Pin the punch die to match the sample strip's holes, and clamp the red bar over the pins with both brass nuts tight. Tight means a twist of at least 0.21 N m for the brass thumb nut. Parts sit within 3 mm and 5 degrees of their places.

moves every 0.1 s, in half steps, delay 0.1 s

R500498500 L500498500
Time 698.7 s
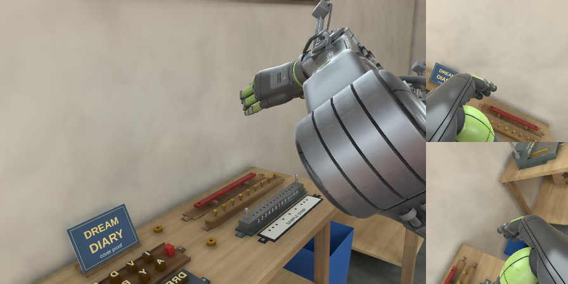C517 R618568497415541533544522587096t515488623i521606624m504606625r487607622l472604602e716572473 L531532425519552583598500478096t515512623i521394624m504394625r487393622l472396602e527522307

B504499505
B516497517
B531495532
B543493545
B550492552
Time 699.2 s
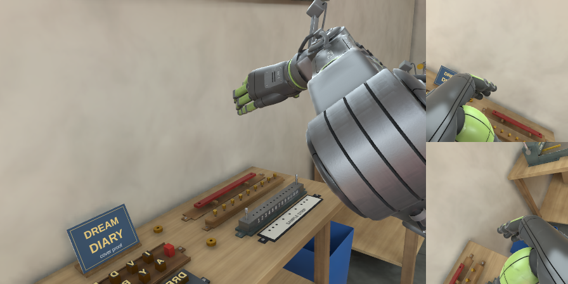C517 R610567501413540529540521589096t515488623i521606624m504606625r487607622l472604602e708572483 L527531424514551585599500483096t515512623i521394624m504394625r487393622l472396602e528522309

B551492553
B545493547
B534495537
B520497522
hold
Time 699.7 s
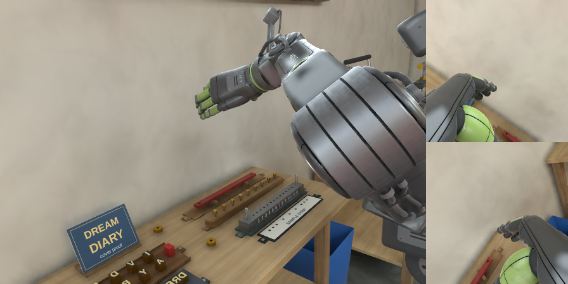C517 R572569520410541512522522595096t515488623i521606624m504606625r487607622l472604602e675572516 L504532430499552585600499502096t515512623i521394624m504394625r487393622l472396602e529522313

hold
hold
hold
hold
hold
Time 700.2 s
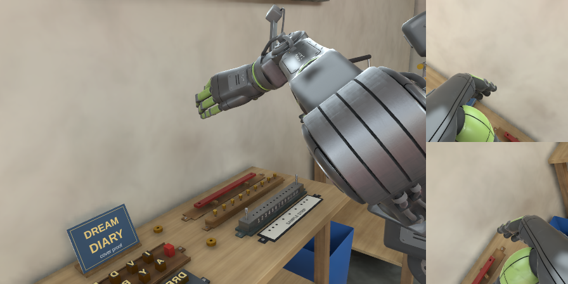C517 R573568519409541512522521595096t515488623i521606624m504606625r487607622l472604602e673572518 L505532428498552585600500502096t515512623i521394624m504394625r487393622l472396602e529522313

hold
hold
hold
hold
Ri501500500r500494501l500499500
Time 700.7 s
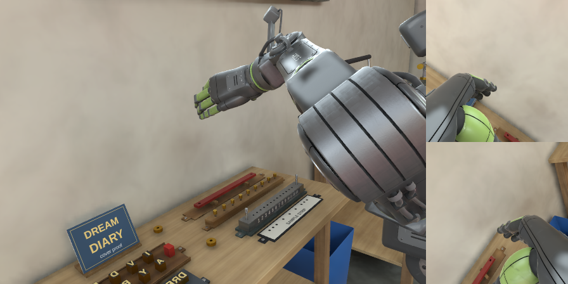C517 R572568519409541512522522595096t515488623i521606624m504606625r487607622l472604602e673572519 L505532428498552585600500502096t515512623i521394624m504394625r487393622l472396602e529522313

Ri502500500m501500500r500467498l502482507
Rm502500500r502438474l505451500
Ri502500500m502500500r502444453l507437475
Rr503467451l505454453
Rr502492471l503482460
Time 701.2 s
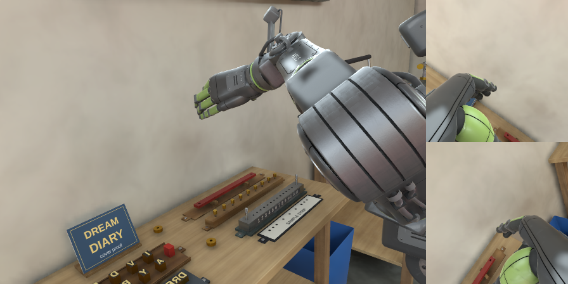C517 R572568519410541512522522595096t515488623i523605624m506606625r490543588l477545593e673572519 L505532428498552585600500502096t515512623i521394624m504394625r487393622l472396602e529522313

Rl500499479
Rl501500496
Rr500501496l501501496
Li498500500m500512501r500507501l500501500
Rr500500498l500500499 Li496500500m500543488r500533498l502518507
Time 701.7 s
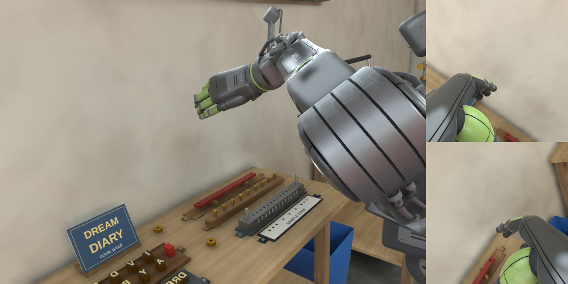C517 R572568519410541512522522595096t515488623i524605624m506606625r490540569l479538562e673572519 L505532428498552585600500502096t515512623i521394624m504394625r487393622l472396602e529522313

Rr500500499l500500499 Li495500500m501559464r502562474l505549500
Lm502545454r502556453l507563475
Li498500500m502521464r503533451l505546453
Lm501505484r502508471l503518460
Lm501502493l500501479
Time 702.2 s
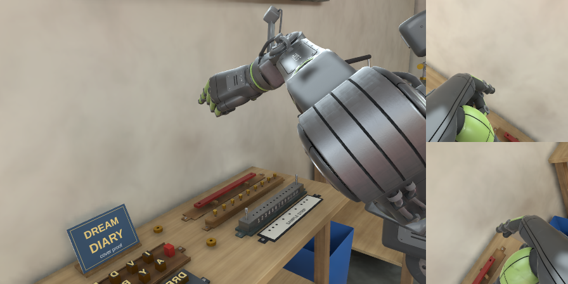C517 R572568519410541512522522595096t515488623i524605624m506606625r490540567l479539559e673572519 L505532428498552585600500502072t515512623i516396624m506455580r490460575l478463572e529522313

Lm500501495l501500496
R500496500 L500496500r500499496l501499496
R500484500e500486500 L500484500e500486500
R500468500e500468500 L500468500r500500498l500500499e500468500
R500454500e500456500 L500454500r500500499l500500499e500456500
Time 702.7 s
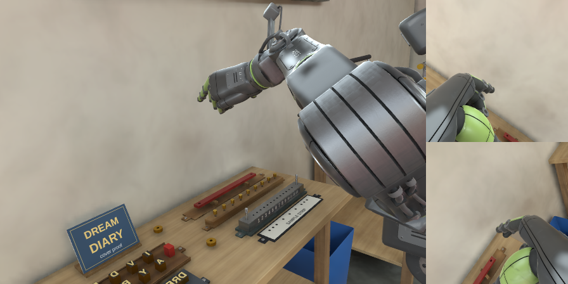C517 R572567519410541512522522595096t515488623i524605624m506606625r490540566l479539559e673571519 L505531429498552585600499502072t515512623i516395624m506457574r490460567l479461560e529521313

R500446500e496454501 L500446500e502452501
R500448500e496456501 L500450500e502454501
R500456498e498458500 L500456500e500458500
R500458498e500458500 L502458500e500460500
R500460498e502460500 L501460498e500460500
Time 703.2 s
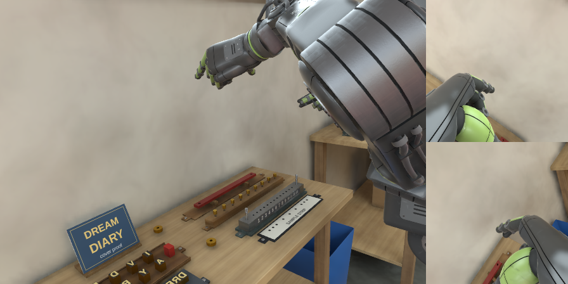C517 R572553519410541512522522595096t515488623i524605624m506606625r490540566l479539559e672560519 L505517429498552585600500502072t515512623i516395624m506457574r490460566l479461559e529509314

R502464500e504460499 L501464498e498462499
R502474500e506468499 L500474500e496468499
Re506484499
hold
hold
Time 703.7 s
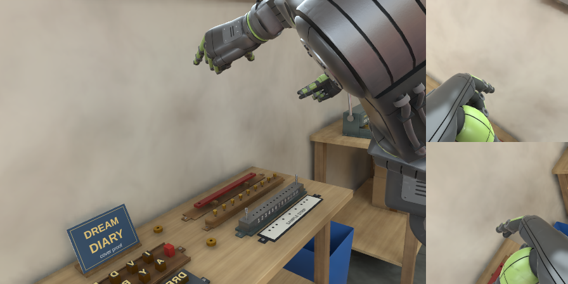C517 R572547519410541512522522595096t515488623i524605624m506606625r490540566l479539559e673551518 L504511429498552585600499502072t515512623i516395624m506457574r490460566l479461559e529500313

hold
hold
Rt500508501i500489501m500492500 L491524496497514503500t500492501i499507501
Rt500512501i500485501m500488500 L480554495495528503500t500488501i499511501
Rt500512501i500486500m500488500 L469580491493534504500t500488501i500512501
Rt500512500i500489500m500488500 L463594491493534504500t500487500i500513500
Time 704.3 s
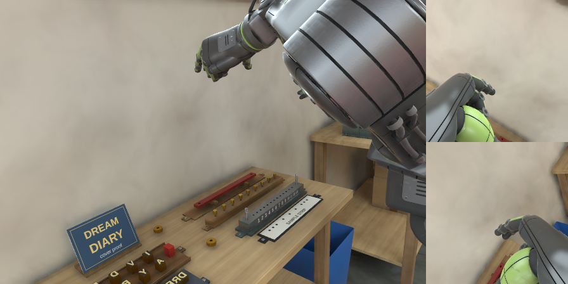C517 R573547519409541512522522595094t515492624i524599626m506602625r490540566l479539559e673551518 L504514428504554584600501495065t515508624i515399625m506457574r490460566l479461559e524508311

Rt500513500i500488500m500488500 L463602493493534504500t500487500i500513500
Rt500513500i500487500m500488500 L466602494493534504500t500487500i500513500
Rt500512500i500488500m500488500 L467602494493534504500t500487500i500512500
Rt500511500i500488500m500488500 L467602494493534504500t500496500i500505500r500500499e491620513
Rt500510500i500488500m500488500 L468604496493534506500t501485498i502515498m500500498r500500497l500500499
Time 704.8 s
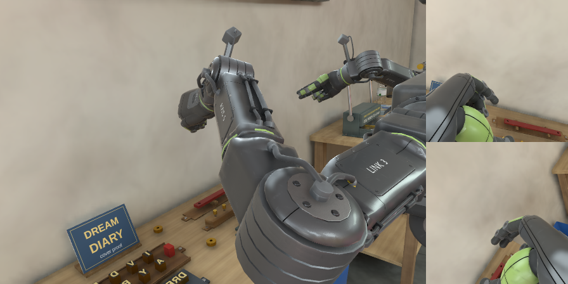C517 R572547519410541512522522595051t515513624i524577625m506581625r490540566l479539559e673551518 L494544426531559574592502460033t515487624i515421625m506457574r490460566l479461559e513545310

Rt500509500i500495500m500488500 L467602494491534506500t500498500i500502500m500500501r499500500l500500501
Rt500509500i500495500m500495500 L467602494491532506500t500498500m500500501r500500501l500500501
Rt500503500m500495500 L465600492493532506500
Rt500504500m500497500 L467598494493534506500
Rt500502499i500498499m500498499 L470592495491534506500
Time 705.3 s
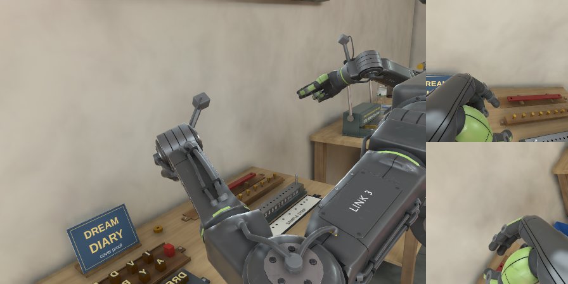C517 R572546519410541512522522595025t515526624i524565626m506568625r490540566l479539559e673551518 L486572424550565558575502434024t515480624i515426625m506457574r490460566l479461560e513563314

Rt501512497i499494498m500494498r500500498l500500499 L477576498491534506500
Rt500503499i500498499m500498499r500500499l500500501 L483554498493532506500
Rt501509498i499496499m500495499r500500498l500500499 L494528500497520503500
Rt499495501i500504501m500502501r500500501l500500501
Rt500502500i500500501m500499500r499500500l500500499 L503498497499500502500
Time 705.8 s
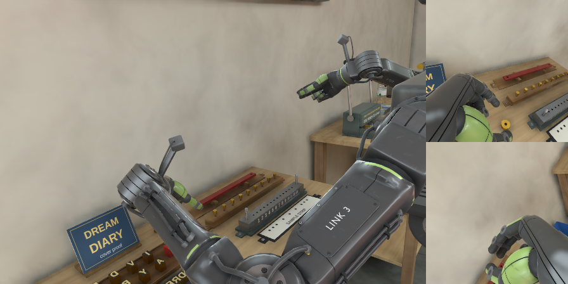C517 R572547519410541512522522595013t516533623i523561624m506562624r490540565l479539559e673551518 L480590423561569539554500416024t515481624i515425625m506457575r490460566l479461560e510576327

Rt499495502i501504501m500503501r500500501l500500501 L501496498
hold
hold
hold
L504496499
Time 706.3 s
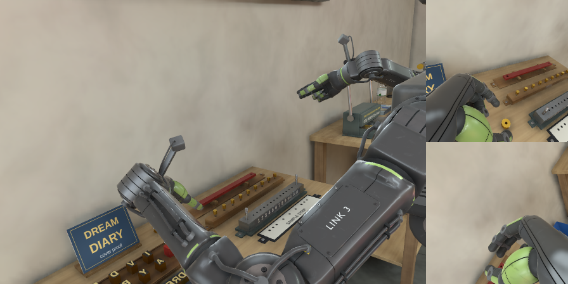C517 R572546519410541512522522595019t515530624i524564625m506564625r490540566l479539560e673551518 L480590423561570538553500415024t515481624i515425625m506457575r490460566l479461560e509575327

hold
hold
R504496499
hold
hold
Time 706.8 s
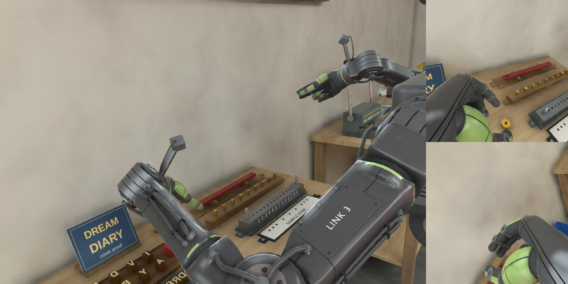C517 R572546519410541512522522595019t515530624i524565625m506564625r490540566l479539560e673551518 L481590423561570538553500415024t515481624i515425625m506457575r490460566l479461560e509575327

R501500498
R501502496498498500500
R498506492494496500500
R497510488488496501500
R493516481484494502500
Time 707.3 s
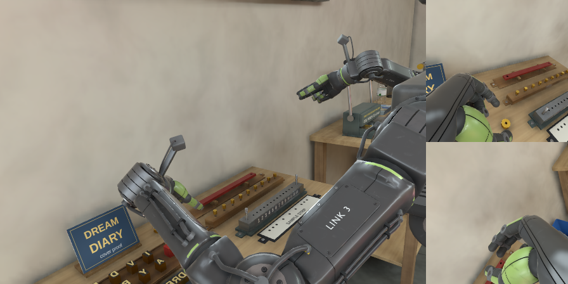C517 R571547518409541509520525595019t515530624i524565625m506564625r490540566l479539560e673551518 L481590423561570538553500415024t515481624i515425625m506457575r490460566l479461560e509575327

R490520476480490501500
R488524470474488502500
R488526462468488504500
R489526455464488503500
R487526450457486502500
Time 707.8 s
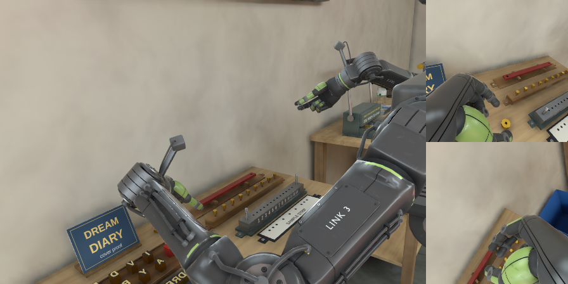C517 R568554509408539491511547587019t515530624i524565625m506564625r490540566l479539560e673553518 L481590423561570538553500415024t515481624i515425625m506457575r490460566l479461560e509575327

R488526445451486504500e508504498
R491522438446486505500e509502496
R494514434442488506500e509504496
R493506432435490506500
R495498431431492505500
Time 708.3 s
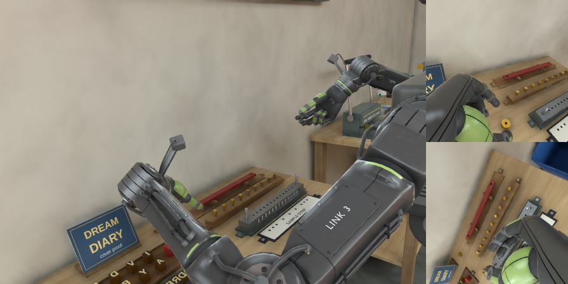C517 R565559492410524464500583555019t515530624i524565625m506564625r490540566l479539560e674554518 L481590423561570538553500415024t515481624i515425625m506457575r490460566l479461560e509575327

R498488433425494504500
R499478438420496503500
R498466445416498503500e507508496
R497456453412502502500e507506496
R496448468409506500500e505510495
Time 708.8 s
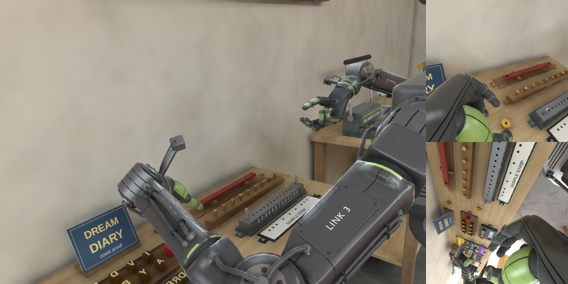C517 R563553475411490456496599484019t515530624i524565625m506564625r490540566l479539560e675558517 L481590423561570538553500415024t515481624i515425625m506457575r490460566l479461560e509575327

R496444483406508497500e507514494
R494442500402510494500e507514494
R492442517401514492500e507514494
R490446533401516490500e509514494
R487454549398518488500e509514494
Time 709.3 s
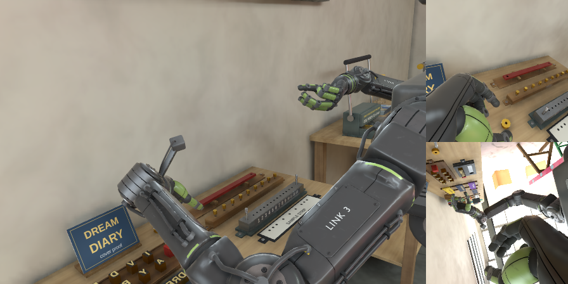C517 R561537475406469488495549413019t515530624i524565625m506564625r490540566l479539560e677560515 L480590423561570538553500415024t515481624i515425625m506457575r490460566l479461560e509575327

R487468563397518485500e506516492
R487484571399518482500e506516492
R486498578398520480500e506516492
R487514582400522478500e509512494
R491530581403520477500
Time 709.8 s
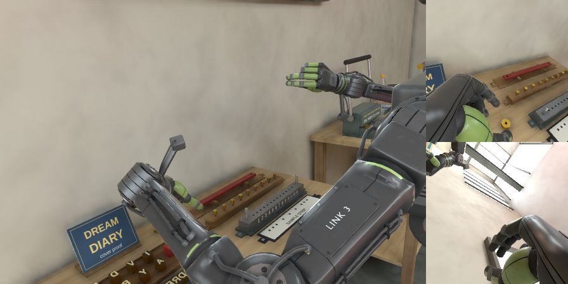C517 R556533495404495526478460411019t515530624i524565625m506564625r490540566l479539560e679564513 L481590423561570538553500415024t515481624i515425625m506457575r490460566l479461560e509575327

R497546577405520474500
R499558568407520474500
R502568559411520473500e506514492
R508576548415518472500
R513582534417516471500
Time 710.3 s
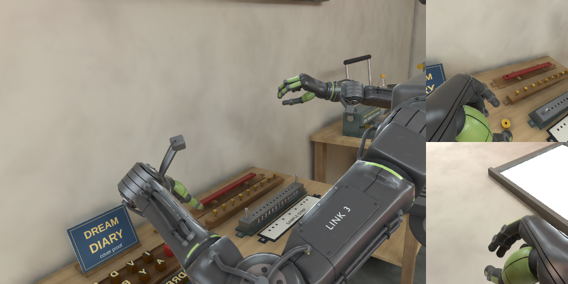C517 R555550515414544526450417476019t515530624i524565625m506564625r490540566l479539560e682566512 L481590423561570538553500415024t515481624i515425625m506457575r490460566l479461560e509575327

R516580523421516472500e506510492
R517578512427516473500e504514493
R521574503432514474500e504512493
R523568494435510473500e505506495
R523560486440508476500e507502496
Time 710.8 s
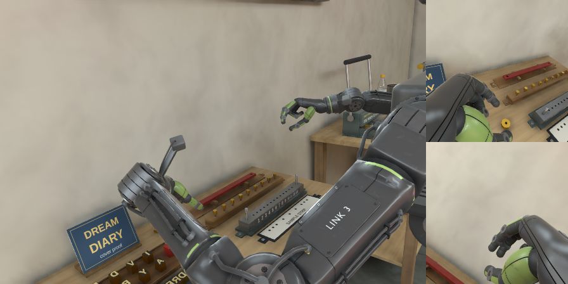C517 R560572518432573493431439538019t515530624i524565625m506564625r490540566l479539560e684568510 L481590423561570538553500415024t515481624i515425625m506457575r490460566l479461560e510575327

R522554482445508477500e503504497
R524548480451508477500e503504497
R523538478456506480500e505502497
R521530478463504483500e503502497
R518524481467504485500e501504498
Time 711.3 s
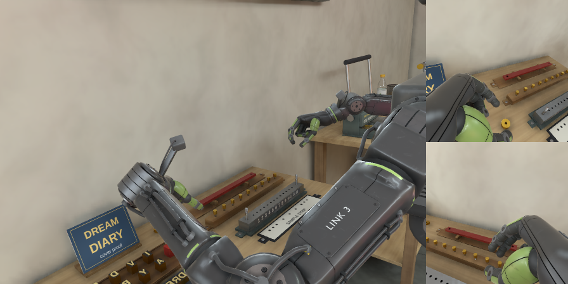C517 R566586512446574461426479563019t515530624i524565625m506564625r490540566l479539560e685569508 L481590423561570538553500415024t515481624i515425625m506457575r490460566l479461560e509575327

R516520482474502488500e501504498
R513514484479502491500
R509508487486502493500
R506506492491500496500
R505502497
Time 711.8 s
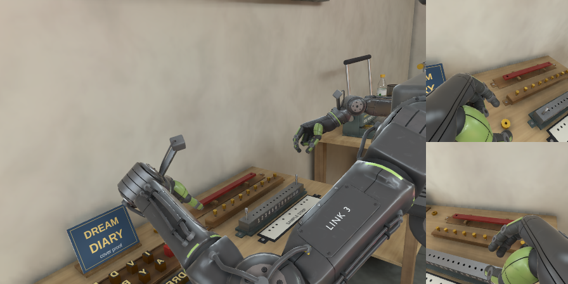C517 R569590507451570448426499567019t515530624i524565625m506564625r490540566l479539560e686570508 L481590423561570538553500415024t515481624i515425625m506457575r490460566l479461560e509575327

hold
R502498500500500500500
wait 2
R494502508507500494500
R481512521519502485500
R468522535526502479500
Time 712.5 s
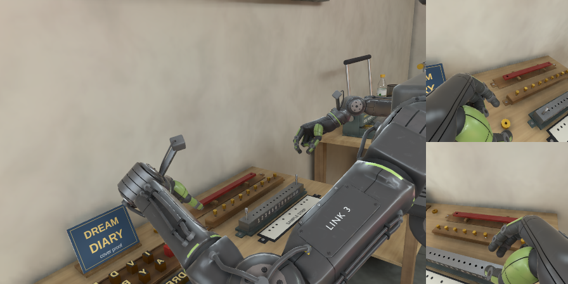C517 R569591507452570447426500567019t515530624i524565625m506564625r490540566l479539560e685570508 L481590423561570538553500415024t515481624i515425625m506457575r490460566l479461560e509575327

R458528546528502479500
R453534553528502479500
R453536553527500477500
R455536552529500476500
R453536553530502478500
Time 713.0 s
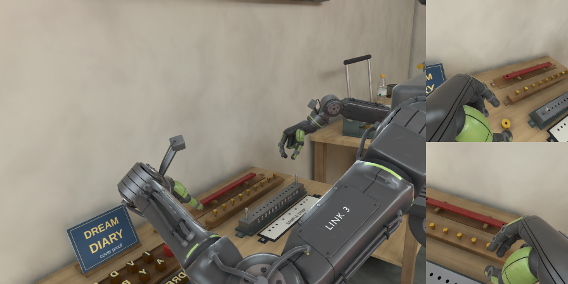C517 R559599520467588466426498568019t515530624i524565625m506564625r490540566l479539560e665578513 L480590423561570538553500415024t515481624i515425625m506457575r490460566l479461560e509575327

R459542543528502479500
R470550530528502479500
R484548517530502478500
R493538504530502478500
R498524499521502484500
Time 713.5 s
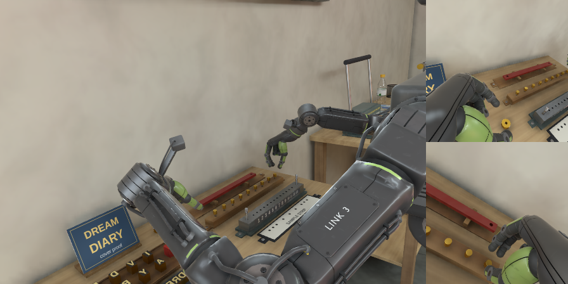C517 R549613533489599493427496568019t515530624i524565625m506564625r490540566l479539560e648581513 L480590423561570538553500415024t515481624i515425625m506457575r490460566l479461560e510575326

hold
R502500501502500500500
R504498501
hold
hold
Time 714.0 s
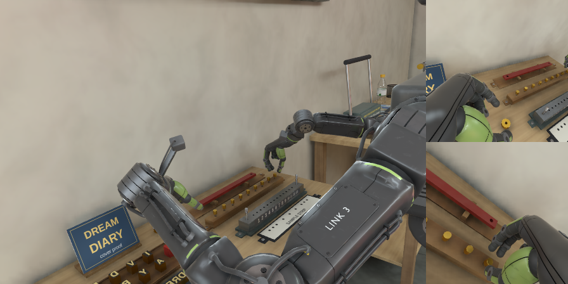C517 R548616533496600503427495568019t515530624i524565625m506564625r490540566l479539560e645582513 L480590423561570538553500415024t515481624i515425625m506457575r490460566l479461560e510575326

R504506501
R507514502500498502500
R507520502
R504522501
R501514498
